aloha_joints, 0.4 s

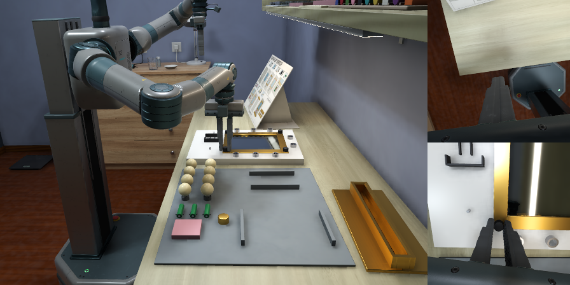R joints 75 48 -78 119 82 -95 167, 524 -237 46, 0 0 -100, 99 -14 0, 18. L joints 120 67 -86 128 -61 106 -114, 403 339 301, 0 0 -100, 0 -100 0, 0. Torso joints 636. Base. Camera 557 -1406 512, -6 93 -36, 100 5 -3
[2.089, 1.162, -1.504, 2.237, -1.063, 1.850, -1.983, 0.00, 1.315, 0.845, -1.363, 2.076, 1.425, -1.665, 2.920, 0.14, 0.636, 0.000, 0.000, 0.000]

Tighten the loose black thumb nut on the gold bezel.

[2.089, 1.162, -1.504, 2.237, -1.063, 1.850, -1.983, 0.00, 1.323, 0.847, -1.374, 2.077, 1.429, -1.659, 2.612, 0.26, 0.636, 0.000, 0.000, 0.000]
